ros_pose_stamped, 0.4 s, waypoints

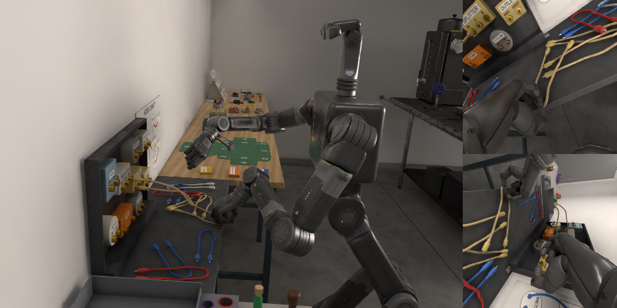R 524 -173 985, 71 12 -69, -17 99 0, 13, tips 17 27 106, 17 67 108, 7 43 75, -10 40 66, -21 39 60. L 369 -31 820, 1 -8 -100, -99 -10 0, 0, tips 19 -38 107, 23 -52 109, 6 -45 63, -10 -43 56, -22 -42 51. Base. Camera 326 1339 1513, 2 -96 -29, -100 -3 4
right_pose: {position: {x: 0.5239, y: -0.1731, z: 0.9847}, orientation: {x: -0.078, y: 0.917, z: 0.034, w: 0.390}}
right_gripper: {position: 0.0125}
right_thumb: {thumb_x: 0.0170, thumb_y: 0.0275, thumb_z: 0.1060}
right_index: {index_x: 0.0174, index_y: 0.0666, index_z: 0.1078}
right_middle: {middle_x: 0.0065, middle_y: 0.0434, middle_z: 0.0745}
right_ring: {ring_x: -0.0098, ring_y: 0.0403, ring_z: 0.0661}
right_little: {little_x: -0.0209, little_y: 0.0394, little_z: 0.0595}
left_pose: {position: {x: 0.3686, y: -0.0309, z: 0.8200}, orientation: {x: 0.743, y: -0.668, z: 0.031, w: 0.029}}
left_gripper: {position: 0.0000}
left_thumb: {thumb_x: 0.0188, thumb_y: -0.0380, thumb_z: 0.1065}
left_index: {index_x: 0.0231, index_y: -0.0525, index_z: 0.1090}
left_middle: {middle_x: 0.0064, middle_y: -0.0449, middle_z: 0.0625}
left_ring: {ring_x: -0.0100, ring_y: -0.0431, ring_z: 0.0557}
left_little: {little_x: -0.0220, little_y: -0.0422, little_z: 0.0506}
base: {forward: 0.0000, left: 0.0000, turn_left: 0.000}

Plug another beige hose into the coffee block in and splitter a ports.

right_pose: {position: {x: 0.5238, y: -0.1731, z: 0.9846}, orientation: {x: -0.079, y: 0.917, z: 0.034, w: 0.390}}
right_gripper: {position: 0.0124}
right_thumb: {thumb_x: 0.0170, thumb_y: 0.0276, thumb_z: 0.1060}
right_index: {index_x: 0.0174, index_y: 0.0664, index_z: 0.1078}
right_middle: {middle_x: 0.0065, middle_y: 0.0435, middle_z: 0.0747}
right_little: {little_x: -0.0214, little_y: 0.0396, little_z: 0.0589}
left_pose: {position: {x: 0.3685, y: -0.0309, z: 0.8158}, orientation: {x: 0.743, y: -0.668, z: 0.031, w: 0.029}}
left_thumb: {thumb_x: 0.0186, thumb_y: -0.0480, thumb_z: 0.1005}
left_index: {index_x: 0.0211, index_y: -0.0423, index_z: 0.1017}
left_middle: {middle_x: 0.0064, middle_y: -0.0441, middle_z: 0.0631}
left_ring: {ring_x: -0.0104, ring_y: -0.0427, ring_z: 0.0557}
left_little: {little_x: -0.0214, little_y: -0.0413, little_z: 0.0513}
